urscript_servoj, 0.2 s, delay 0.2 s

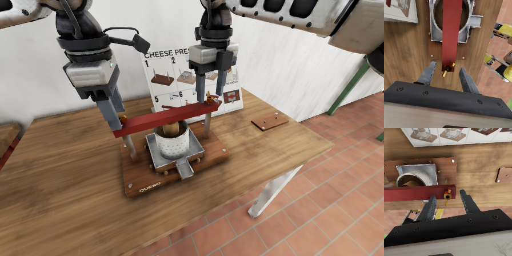R joints 110 8 -92 67 -71 98 20, 486 -6 204, 0 0 -100, 65 -76 0, 57. L joints 117 53 -92 115 -67 101 -5, 366 202 205, 0 0 -100, -94 -35 0, 57. Torso joints 311. Base. Head 6 41. Camera 124 9 392, 75 8 -66, 10 -99 0
servoj([1.9243, 0.1377, -1.6129, 1.1749, -1.2457, 1.7143, 0.3471]) # right
rq_move(122) # right
servoj([2.0428, 0.9195, -1.6076, 2.0045, -1.1665, 1.7550, -0.0957]) # left
rq_move(122) # left
set_torso([0.311])
set_base([0.000, 0.000, 0.0000])
set_head([0.1009, 0.7156])

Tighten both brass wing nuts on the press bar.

servoj([1.8958, 0.1411, -1.5612, 1.1770, -1.2868, 1.7418, -0.5923]) # right
servoj([2.1507, 0.9120, -1.7328, 2.0029, -1.1283, 1.6987, 0.8285]) # left
set_torso([0.309])
set_base([0.000, 0.000, 0.0002])
